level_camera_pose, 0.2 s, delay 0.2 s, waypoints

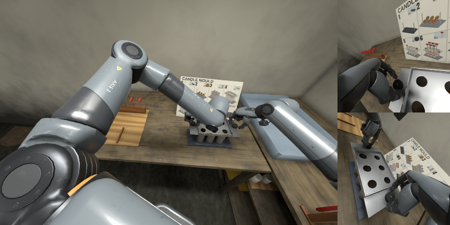R 379 490 404, 1 100 -1, -53 1 85, 18, tips 17 23 123, 26 70 125, 6 44 74, -13 40 66. L 135 490 416, 0 100 -1, 68 0 -73, 18, tips 16 -22 123, 26 -70 125, 6 -44 74, -13 -40 66. Base. Head 27 45. Camera 648, 0 70 71, 100 0 0
R595623351501600499447501585018t500500500i500500500m500500500r500500500 L534623354500600499568500427018t500500500i500500500m500500500r500500500 B500500500 E500500

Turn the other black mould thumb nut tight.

Ri500499500r500500499 Lt499501500i500501500r500500499 B500500499
